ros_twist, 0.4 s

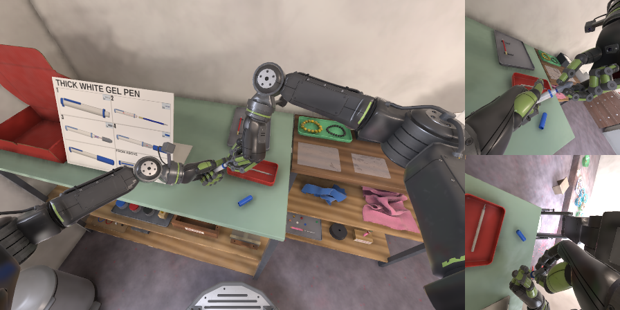R 433 0 162, 5 68 -73, -81 -40 -42, 3, tips 15 36 124, 23 55 125, 5 54 125, -10 43 56, -22 42 51. L 407 14 81, -46 -81 -35, -89 41 21, 0, tips 54 -100 78, 23 -46 56, 5 -44 52, -13 -42 46, -29 -42 45. Base. Head 0 49. Camera 101 1 569, 66 0 -76, 0 -100 0

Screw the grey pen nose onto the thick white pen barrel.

right_twist: {linear: {x: -0.001, y: 0.000, z: -0.009}, angular: {x: 0.12, y: -0.04, z: -0.03}}
right_gripper: {position: 0.000}
right_thumb: {thumb_x: 0.000, thumb_y: 0.000, thumb_z: 0.000}
right_index: {index_x: 0.000, index_y: 0.000, index_z: 0.000}
right_middle: {middle_x: 0.000, middle_y: 0.000, middle_z: 0.000}
right_ring: {ring_x: 0.000, ring_y: 0.000, ring_z: 0.000}
right_little: {little_x: 0.000, little_y: 0.000, little_z: 0.000}
left_twist: {linear: {x: 0.000, y: 0.000, z: 0.000}, angular: {x: 0.00, y: 0.00, z: 0.00}}
left_gripper: {position: 0.000}
left_thumb: {thumb_x: 0.000, thumb_y: 0.000, thumb_z: 0.000}
left_index: {index_x: 0.000, index_y: 0.000, index_z: 0.000}
left_middle: {middle_x: 0.000, middle_y: 0.000, middle_z: 0.000}
left_ring: {ring_x: 0.000, ring_y: 0.000, ring_z: 0.000}
left_little: {little_x: 0.000, little_y: 0.000, little_z: 0.000}
cmd_vel: {linear: {x: 0.000, y: 0.000}, angular: {z: 0.000}}
head: {pan: 0.00, tilt: 0.00}
